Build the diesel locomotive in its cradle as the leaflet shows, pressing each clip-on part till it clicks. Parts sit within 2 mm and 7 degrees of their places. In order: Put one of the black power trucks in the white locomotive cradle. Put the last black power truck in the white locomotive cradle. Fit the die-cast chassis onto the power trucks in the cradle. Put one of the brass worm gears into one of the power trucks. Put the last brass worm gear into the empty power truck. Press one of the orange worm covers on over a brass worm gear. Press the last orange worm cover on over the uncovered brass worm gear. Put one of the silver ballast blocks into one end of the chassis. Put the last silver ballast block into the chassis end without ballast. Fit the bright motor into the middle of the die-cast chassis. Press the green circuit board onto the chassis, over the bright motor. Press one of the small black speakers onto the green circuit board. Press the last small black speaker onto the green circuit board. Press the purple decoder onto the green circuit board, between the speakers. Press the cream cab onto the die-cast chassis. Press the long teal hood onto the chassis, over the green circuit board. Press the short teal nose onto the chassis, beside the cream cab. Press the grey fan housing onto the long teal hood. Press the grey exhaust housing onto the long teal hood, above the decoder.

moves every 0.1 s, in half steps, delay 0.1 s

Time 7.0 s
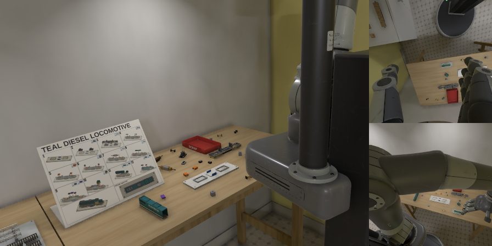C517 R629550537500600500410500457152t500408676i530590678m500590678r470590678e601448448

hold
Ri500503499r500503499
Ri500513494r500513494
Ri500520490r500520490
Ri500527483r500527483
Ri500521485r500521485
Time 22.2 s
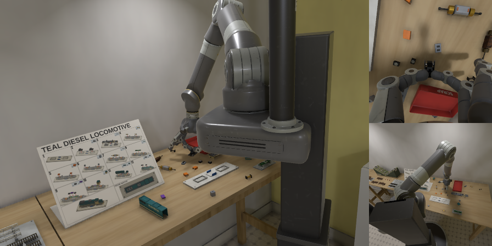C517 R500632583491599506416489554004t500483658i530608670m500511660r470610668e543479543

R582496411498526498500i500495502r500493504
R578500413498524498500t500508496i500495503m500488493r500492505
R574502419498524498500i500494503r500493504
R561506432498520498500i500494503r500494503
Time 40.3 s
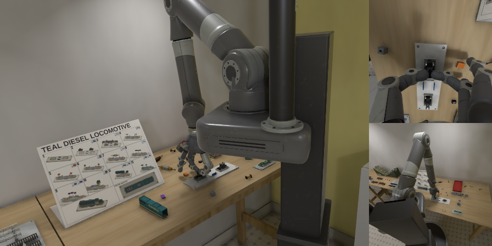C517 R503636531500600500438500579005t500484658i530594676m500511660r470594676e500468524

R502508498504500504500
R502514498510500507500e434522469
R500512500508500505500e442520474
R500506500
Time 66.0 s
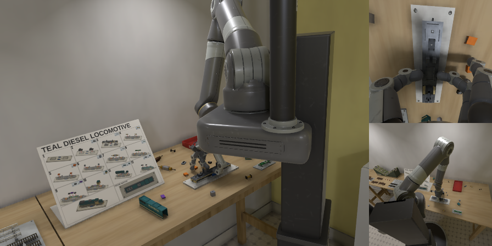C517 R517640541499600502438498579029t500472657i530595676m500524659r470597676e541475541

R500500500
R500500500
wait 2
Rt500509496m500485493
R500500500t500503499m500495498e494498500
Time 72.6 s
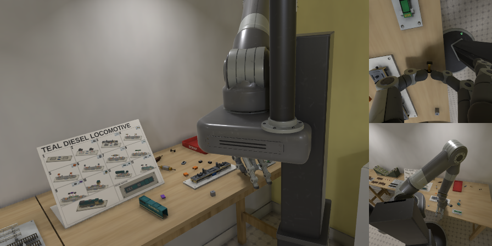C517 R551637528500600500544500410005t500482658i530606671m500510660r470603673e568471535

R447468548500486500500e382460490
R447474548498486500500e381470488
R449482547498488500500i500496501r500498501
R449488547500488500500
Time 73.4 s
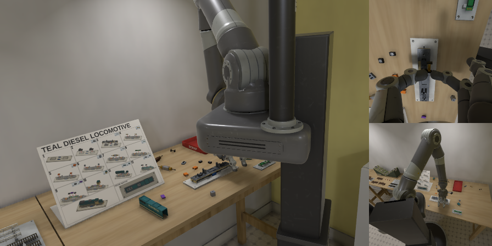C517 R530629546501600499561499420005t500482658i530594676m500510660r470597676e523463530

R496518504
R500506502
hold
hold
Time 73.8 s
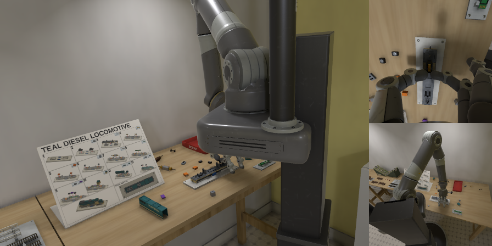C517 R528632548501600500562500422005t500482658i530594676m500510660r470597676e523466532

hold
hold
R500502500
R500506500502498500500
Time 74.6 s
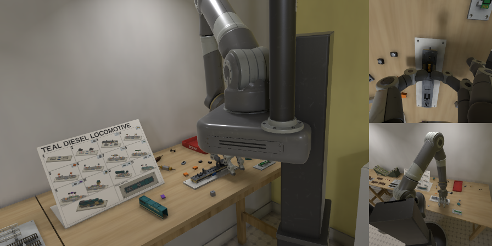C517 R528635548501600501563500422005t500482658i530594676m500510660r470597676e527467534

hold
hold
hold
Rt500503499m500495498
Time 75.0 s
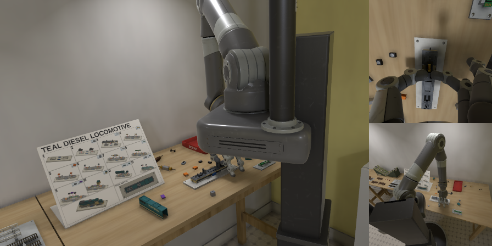C517 R528636548501600501563501422005t500482658i530594676m500510660r470597676e528468535

R500500500t500500501m500499500
R498498500t500498500m500502500
Rt500497500m500503500
R500496498t500495500m500505500
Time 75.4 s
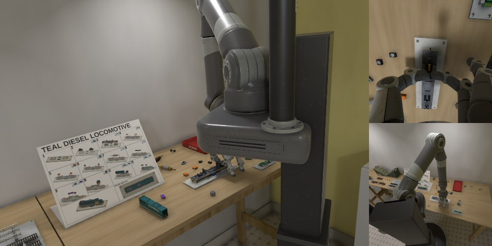C517 R528635548500600501563501422006t500481658i530594676m500510661r470597676e528468535

R500492498t500492500i500509496m500510500r500508496
R500484500t500494500i500519490m500509500r500516491
R500474500t500499500i500518490r500520487
R500456500i500516490r500516488
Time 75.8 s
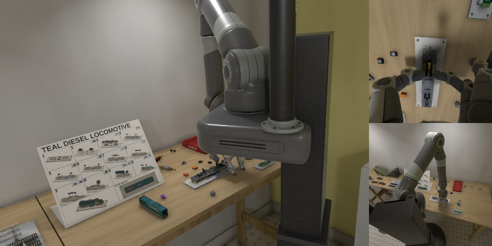C517 R528634548500600501563501422021t500475658i530603672m500519660r470605672e526467533

R500444500i500513491
R500444500t500501500i500510492r500508494
R500454500
R500484500i500503497r500504497
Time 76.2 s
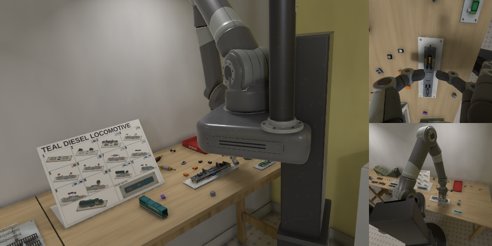C517 R528623548500600502563501422023t500476658i530622660m500522661r470621660e519458524

R500514500
R500518500i500504496
R500506500
hold
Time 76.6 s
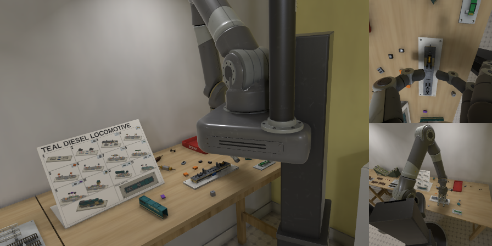C517 R528622548501600501563500422023t500476658i530622660m500522661r470625657e518458523

Ri500503497
hold
B501500494
B502500485
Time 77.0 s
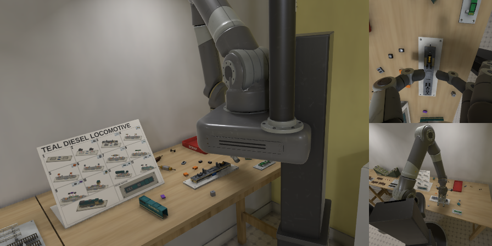C517 R528622548501600501563501422023t500476658i530621660m500522661r470625657e518458523

Ri500503497 B503500473
R502500502 B505500463
B506500454
Ri500503497 B507500445
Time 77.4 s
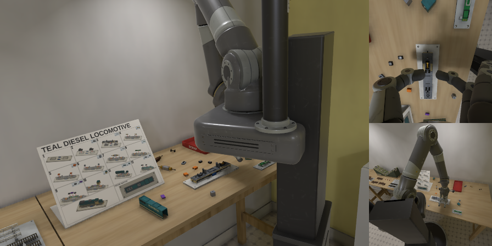C517 R534622550501600501557501418023t500476658i530620661m500522661r470625657e522458527

B508500437
R502500500500502502500i500503497 B509499431
Ri500503497 B510499427
R502500500500500500500i500503497 B510499424
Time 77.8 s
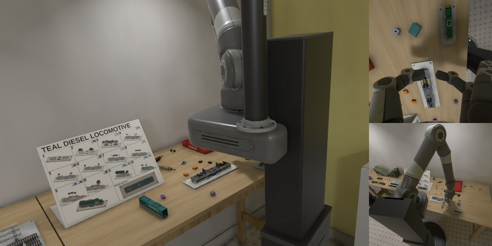C517 R551622555500600501540501408023t500476658i530619662m500522661r470625657e535458534

Ri500507494 B510499423
B510499423
Ri500508493 B510499424
Ri500503497 B509499427
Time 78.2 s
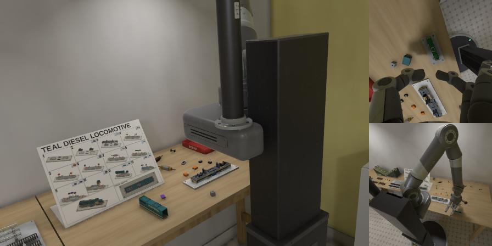C517 R572622555501600501517501401023t500476658i530622660m500522661r470625657e552458539

B509499432
B508499438
R498500500 B507499446
B506499455
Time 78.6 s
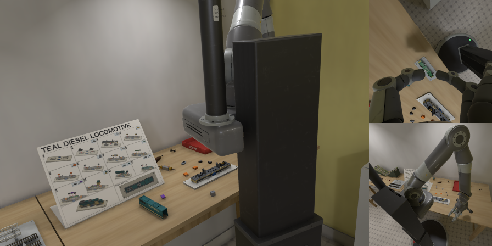C517 R591622552501600501496501400023t500476658i530625657m500522661r470625657e567458540

B505500464
B503500474
B502500484
R498500502
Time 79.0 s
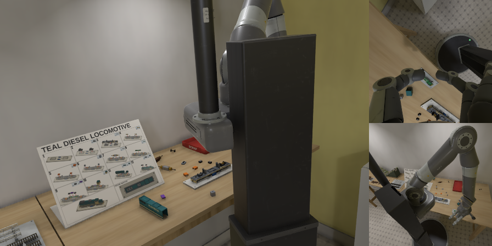C517 R600622548501600501484501401023t500476658i530625657m500522661r470625657e576458539

R498500502
hold
hold
R493492510500498500500
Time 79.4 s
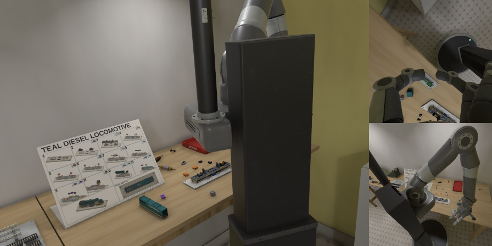C517 R601622548501600501483501401023t500476658i530625657m500522661r470625657e576458539

R486486525500496498500
R473486546500494498500
R461490566498492496500
R452496585498488496500
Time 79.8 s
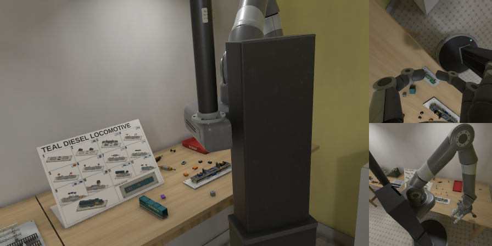C517 R598620554501600501486501401023t500476658i530625657m500522661r470625657e569457542

R445500601498486496500
R441504606500488496500
R439506608500488494500
R439508606500488494500
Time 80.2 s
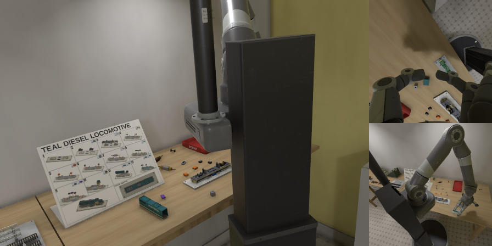C517 R586620575504600500495500400023t500476658i530625657m500522661r470625657e547462551

R439508608500488496500
R441510608500488496500e436544522
R441512606502488496500
R441514606502488496500
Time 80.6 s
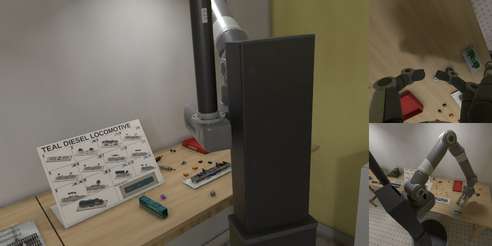C517 R573621599508600500504500400023t500476658i530625657m500522661r470625657e529472557

R441514606502488496500
R439516606502488494500
R441518606502486494500
R441522606502486496500
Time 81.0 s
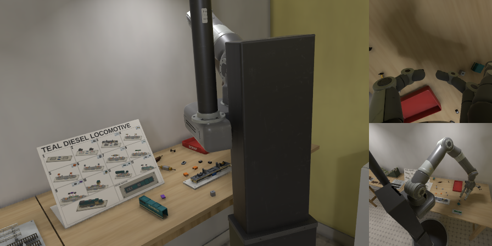C517 R559625622511599501513500401023t500476658i530625657m500522661r470625657e518485562

R443524606502488496500
R445526601502488496500
R447528595504488496500
R454532583504490498500
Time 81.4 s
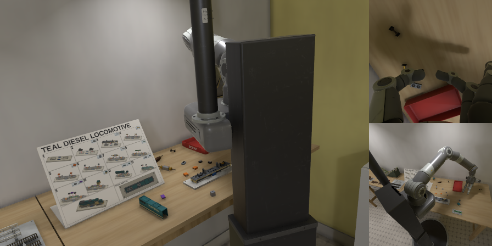C517 R546630645515599502523499403023t500476658i530625657m500522661r470625657e513504567

R463534570504490498500
R475534548
R488530527502496500500
R497518512
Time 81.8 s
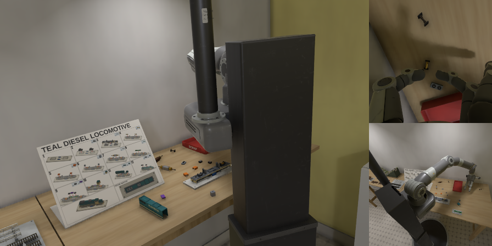C517 R537637660517599504530499404023t500476658i530625657m500522661r470625657e517523570

R500506504
hold
R500500500502500500500
hold
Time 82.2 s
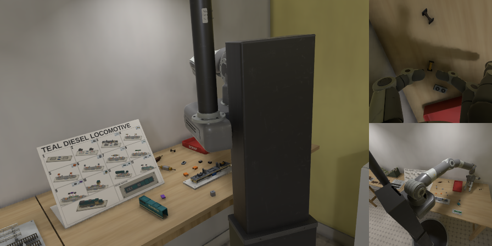C517 R537639662516599505531499405023t500476658i530625657m500522661r470625657e519527570

hold
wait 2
R502500500
hold
hold
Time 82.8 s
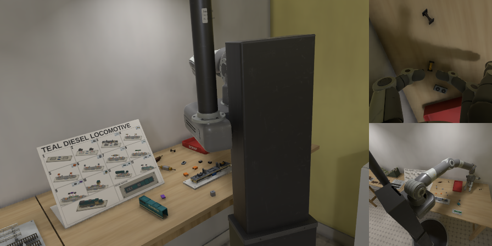C517 R537639662516598505531500405023t500476658i530625657m500522661r470625657e518527570

hold
R500508500t500505500m500494500
R502518500
R502518500t500505500m500494500
R500512500t500504500m500494500
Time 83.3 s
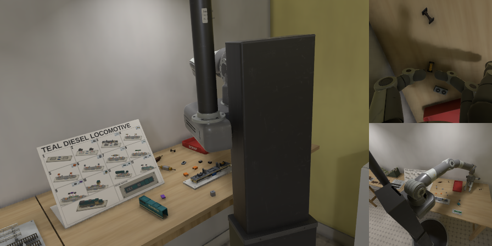C517 R537641662517598505531500405016t500479658i530625657m500518661r470625657e519529570

Rt500503500m500494500
Rt500504499m500494499
R500500500t500501499m500499499
Ri500498501m500497498r500499501
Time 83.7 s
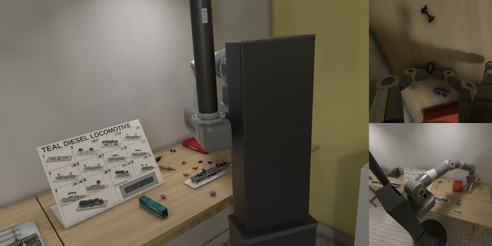C517 R537643662517598505531500405006t500483658i530625657m500512661r470625657e519530570

Rt500502498i500494505m500495497r500496503
Ri500493506r500494505
Rm500494498r500494505
Rt500504498i500492506m500494497r500492506
Ri500492506m500493497r500492506
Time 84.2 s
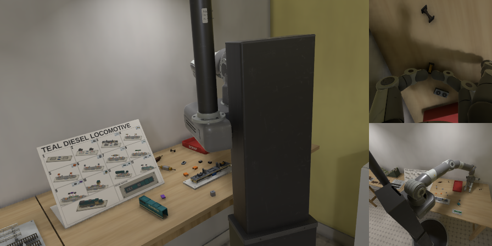C517 R537643662516598505531500405006t500482658i530618662m500512660r470619662e519530570

Rt500505498i500492505m500492496r500492506
R500498500i500492505r500492505
R502488496500504500500t500506497i500492505m500491495r500492505
R503476490498508500500i500492505r500492505e500468500
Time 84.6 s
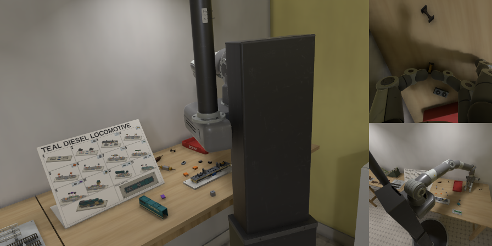C517 R537643662517599505531500405006t500482658i530609669m500511660r470613666e520530570

R504460474494518500500i500492505r500492505
R505448456490530501500i500493504r500492505
R499446432490544501500
R492448411490556501500
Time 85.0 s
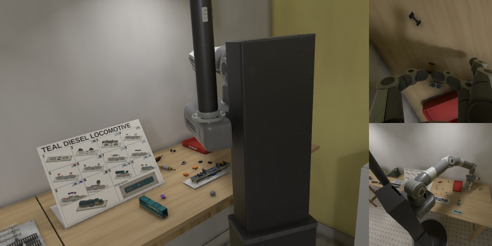C517 R538635656516599499517496402006t500482658i530599675m500511660r470602673e518520570

R479456396492562501500
R472468388494564502500
R466478383496566500500
R464484381496566500500
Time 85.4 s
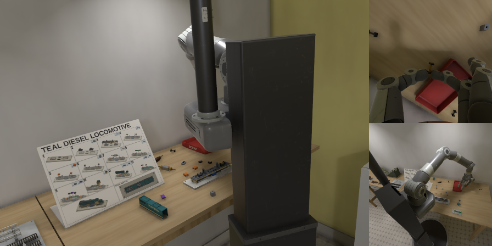C517 R534625634511599488473492404006t500482658i530597676m500511660r470599675e507501564

R460488381498564500500
R460492383498564498500
R460494383498562496500
R460496383498562496500
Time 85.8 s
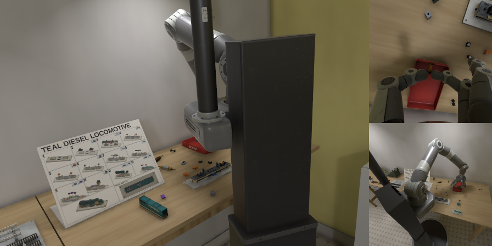C517 R526623608505599485430492429006t500482658i530597676m500511660r470599675e496486553

R460496383498562498500e475452450
R462496383498562498500
R462498383498564498500
R460500383496564498500
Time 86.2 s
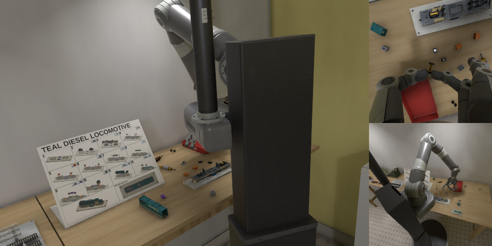C517 R517622582499599484405495469005t500482658i530597676m500511660r470599675e489475541

R462504383496564496500
R466506385496564496500
R470514384496566498500
R476520388496566498500
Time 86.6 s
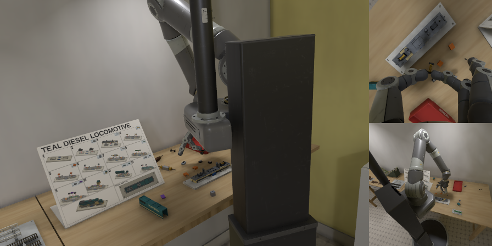C517 R508623557494599485402497519005t500482658i530597676m500511660r470599675e486467530

R486528407496558498500
R497532428498548500500
R503530454498534500500
R506526474498520500500
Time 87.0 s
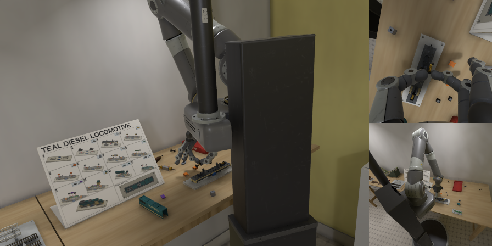C517 R505629536490599487420500560005t500482658i530597676m500511660r470599675e486466530

R503516488
hold
R500498500500500502500
hold
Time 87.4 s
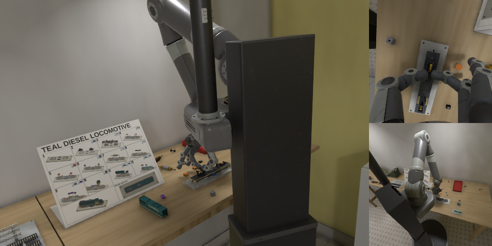C517 R505632532489599487426500567005t500482658i530597676m500511660r470599675e485470533

hold
hold
hold
R500502500
R500506502498500498500
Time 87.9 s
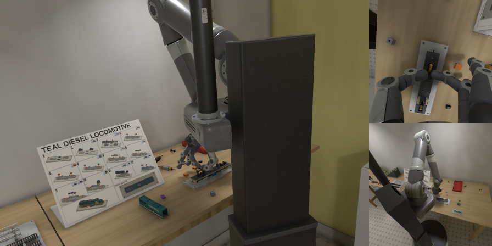C517 R505632532488598487426500567005t500482658i530597676m500511660r470599675e485470533

R500512502e490516503
R500518500
R500516500
R502508500
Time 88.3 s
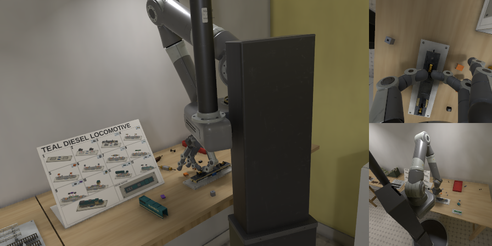C517 R505635532489598486426501567006t500482658i530597676m500511660r470599675e484473534

R502504502
hold
hold
Rt500505498m500493497
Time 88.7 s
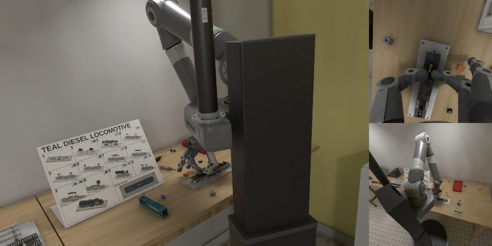C517 R505636532489598486426501567006t500482658i530597676m500511660r470599675e483474534

R502500502t500502499m500498499
R502498502t500499500m500501500
R502498502t500497500m500502500
R502496502t500496500m500504500
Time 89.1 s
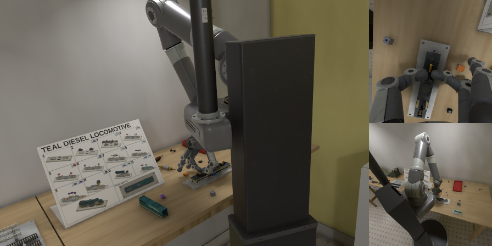C517 R505635532489598486426501568006t500482658i530597676m500511660r470599675e483473534

R500492502t500495500m500505500
R498482502t500490500i500513492m500511500r500512493
R494474506500502498500t500493500i500517490m500509500r500515491
R486476523502506496500t500497500i500516490r500514491
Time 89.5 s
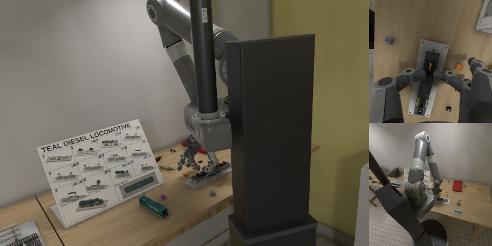C517 R505633533489598486426501568018t500476658i530600674m500517660r470602674e485471533

R483486543507508492500t500501500i500515489r500510493
R483506569509510491500i500511491r500506495e490504493
R482524589511512489500i500508493r500505495e481526507
R486534589511512489500i500504496r500507494e477540514
